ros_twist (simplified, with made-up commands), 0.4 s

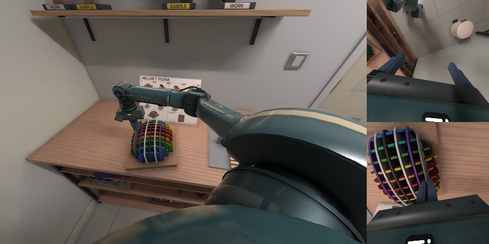R 590 -221 144, 1 -1 -100, 64 77 0, 3. L 270 331 458, 1 0 -100, 0 100 0, 110. Base. Head -45 41. Camera 89 -59 586, 54 -54 -65, -71 -71 0

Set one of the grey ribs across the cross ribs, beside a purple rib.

right_twist: {linear: {x: 0.000, y: 0.000, z: -0.002}, angular: {x: -0.01, y: 0.01, z: 0.00}}
right_gripper: {position: 0.018}
left_twist: {linear: {x: 0.000, y: 0.000, z: 0.000}, angular: {x: 0.00, y: 0.00, z: 0.00}}
left_gripper: {position: 0.110}
cmd_vel: {linear: {x: 0.000, y: 0.000}, angular: {z: 0.000}}
head: {pan: 0.00, tilt: 0.00}
